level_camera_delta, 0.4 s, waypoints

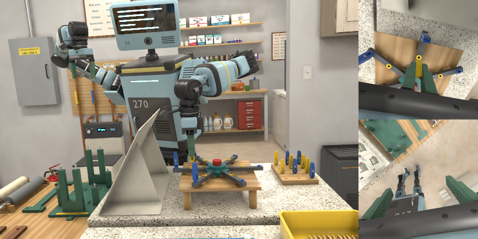R -449 19 1375, 0 100 0, -87 0 50, 110. L 24 285 940, 0 100 0, 10 0 100, 11. Base. Camera 1336, -1 18 98, 100 6 0

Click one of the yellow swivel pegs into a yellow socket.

R500501499499500500500 L498507501500500500489 B500500500
